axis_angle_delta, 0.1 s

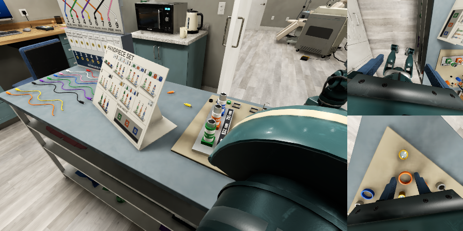R 13 -764 25, 1 -1 -100, -88 48 -1, 48. L 352 7 401, 0 0 -100, 0 -100 0, 110. Base. Head -47 38. Camera 88 -63 455, 54 -58 -62, -73 -68 0

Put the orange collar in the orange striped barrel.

right position: 0.0 0.0 0.0; gripper: 3.0
left position: 0.0 0.0 0.0
base: 0.0 0.0 0.0
